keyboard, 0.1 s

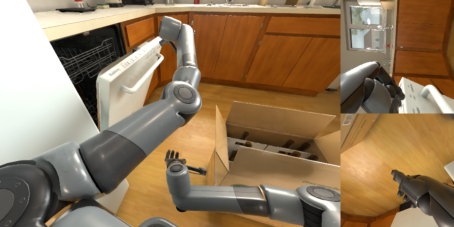R 34 541 360, 8 3 100, -23 97 -1, 0, tips 67 95 79, 27 81 105, 6 85 111, -16 79 106. L -47 184 773, -55 59 59, -50 33 -80, 0, tips 23 -44 80, 24 -47 124, 6 -44 75, -13 -40 67. Base. Head 24 42. Camera 995, 0 67 74, 100 0 0

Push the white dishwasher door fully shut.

L> f8 i1 q1 j3
